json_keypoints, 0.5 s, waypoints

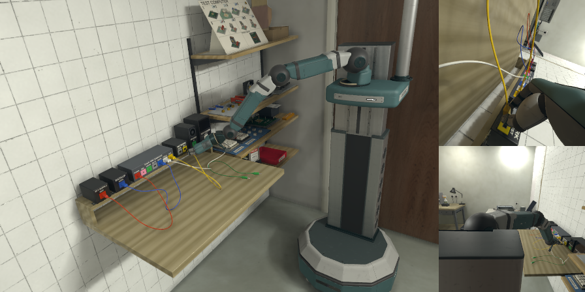R 535 -649 922, -2 -92 -39, 100 -1 -2, 2, tips 16 35 124, 16 59 125, 7 45 63. Base. Camera 1559 438 1589, -69 -60 -40, -61 78 -11
{"arm": {"points": [537.5, -538.0, 968.1, 524.1, -648.6, 922.0, 546.4, -648.8, 921.5], "thumb": [15.7, 34.6, 124.1], "index": [15.7, 59.2, 125.1], "middle": [6.8, 44.5, 63.1]}, "base": [0.0, 0.0, 0.000]}

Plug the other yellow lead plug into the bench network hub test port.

{"arm": {"points": [537.6, -555.3, 971.6, 523.4, -664.7, 923.4, 543.4, -665.1, 922.4], "thumb": [17.8, 48.5, 119.3], "index": [17.6, 45.4, 120.2], "middle": [6.7, 44.5, 63.0]}}
